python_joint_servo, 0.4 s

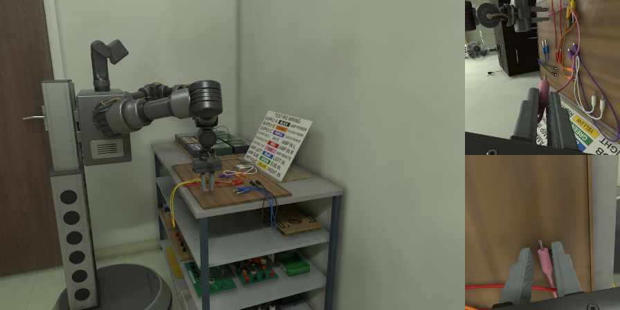R joints 111 45 -122 131 -68 0 78, 406 -300 31, 0 0 -100, -100 -7 0, 22. L joints 97 49 -90 106 -31 33 154, 528 101 244, -2 -90 -44, 28 41 -87, 11. Torso joints 634. Base. Camera 39 -1516 501, 35 90 -26, 93 -36 0
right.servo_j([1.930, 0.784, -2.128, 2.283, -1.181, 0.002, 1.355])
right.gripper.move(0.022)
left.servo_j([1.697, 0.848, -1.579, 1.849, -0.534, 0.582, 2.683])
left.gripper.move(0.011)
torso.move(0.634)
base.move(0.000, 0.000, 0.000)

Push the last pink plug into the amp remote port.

right.servo_j([1.907, 0.783, -2.131, 2.277, -1.175, -0.023, 1.349])
left.gripper.move(0.000)
